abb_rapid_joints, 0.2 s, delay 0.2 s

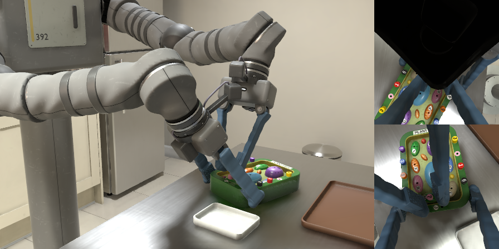R joints 58 13 -40 55 96 -93 -25, 710 -57 24, 15 55 -82, 96 -26 0, 111. L joints 69 -7 -34 34 84 -104 -26, 704 -53 60, 4 -42 -91, -100 -9 0, 14. Camera 1066 -623 315, -61 75 -26, 77 63 0
T_ROB_R: MoveAbsJ [58.0,13.4,-40.2,55.2,95.9,-93.0,-24.6], vmax, fine, tool0;
T_ROB_R: g_MoveTo 110.5;
T_ROB_L: MoveAbsJ [69.2,-7.2,-34.3,34.0,83.8,-104.0,-26.1], vmax, fine, tool0;
T_ROB_L: g_MoveTo 14.0;

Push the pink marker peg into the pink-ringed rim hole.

T_ROB_R: MoveAbsJ [57.9,13.2,-40.3,54.9,95.8,-92.9,-24.7], vmax, fine, tool0;
T_ROB_R: g_MoveTo 102.9;
T_ROB_L: MoveAbsJ [68.5,-7.2,-34.5,33.7,83.1,-102.9,-27.1], vmax, fine, tool0;
